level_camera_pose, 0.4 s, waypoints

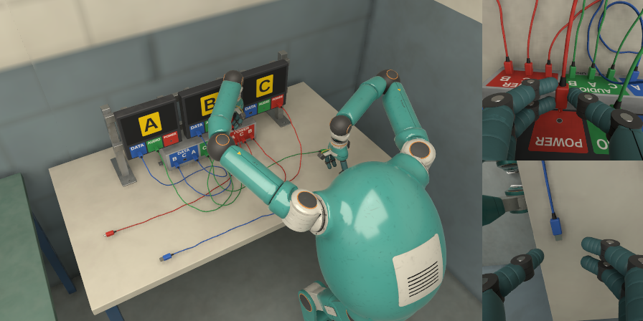R 348 1172 1132, 9 99 7, -45 -2 89, 40, tips 0 -29 145, 12 28 146, -12 27 147. L -56 1099 1314, -6 99 10, -86 -1 -50, 9, tips 0 12 145, 12 -13 146, -12 -14 146. Base. Camera 2087, -1 70 71, 100 2 0
R587793533509599507455498589040t500500500i500500500m500500500 L486775579494599510414499450009t500500500i500500500m500500500 B500500500

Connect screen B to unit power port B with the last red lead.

R587793533509599507455498589039 L484775583493599510414499450000t500488495i500513494m500510496
